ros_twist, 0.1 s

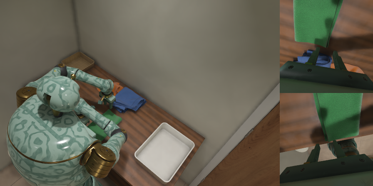R 245 124 80, -9 -1 -100, -1 -100 1, 44. L 485 116 81, 5 -1 -100, 0 100 -1, 44. Base. Camera -158 -512 1249, 57 34 -75, 61 -79 10

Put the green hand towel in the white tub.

right_twist: {linear: {x: 0.007, y: -0.017, z: -0.030}, angular: {x: -0.16, y: -0.01, z: 0.00}}
right_gripper: {position: 0.047}
left_twist: {linear: {x: -0.010, y: -0.006, z: -0.025}, angular: {x: -0.17, y: 0.01, z: 0.00}}
left_gripper: {position: 0.047}
cmd_vel: {linear: {x: 0.000, y: 0.000}, angular: {z: 0.00}}
